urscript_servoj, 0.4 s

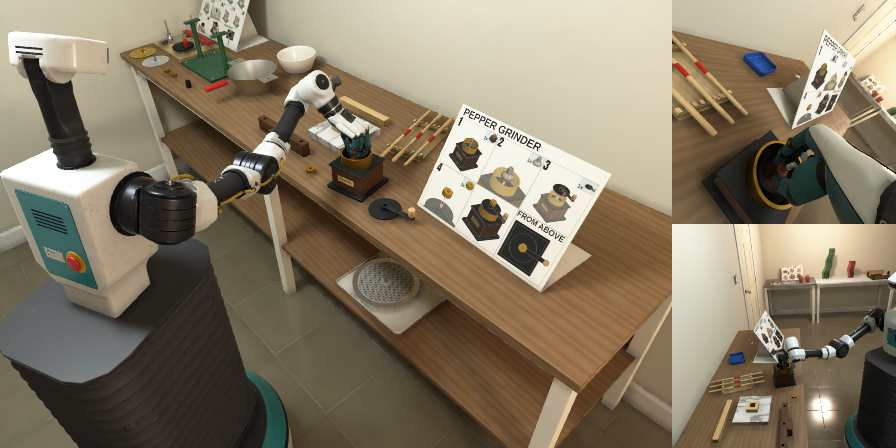R joints 72 -4 43 -41 -105 81, 665 -297 117, -1 0 -100, 2 -100 0, 11, tips 15 32 124, 24 58 126, 6 58 125, -10 40 62, -21 40 56. Torso joints 233. Base. Camera -468 -807 909, 67 36 -65, 41 -91 -7
servoj([1.2513, -0.0703, 0.7486, -0.7081, -1.8251, 1.4119])
rq_move(226)
set_thumb([0.015, 0.032, 0.124])
set_index([0.024, 0.058, 0.126])
set_middle([0.006, 0.058, 0.125])
set_ring([-0.010, 0.040, 0.062])
set_little([-0.021, 0.040, 0.056])
set_torso([0.233])
set_base([0.000, 0.000, 0.0000])

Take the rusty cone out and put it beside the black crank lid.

servoj([1.3460, -0.0694, 0.7438, -0.7191, -1.8935, 1.3550])
rq_move(255)
set_thumb([0.016, 0.042, 0.122])
set_index([0.023, 0.052, 0.124])
set_middle([0.006, 0.053, 0.123])
set_ring([-0.010, 0.041, 0.057])
set_little([-0.021, 0.041, 0.053])
set_base([0.000, 0.000, 0.0003])
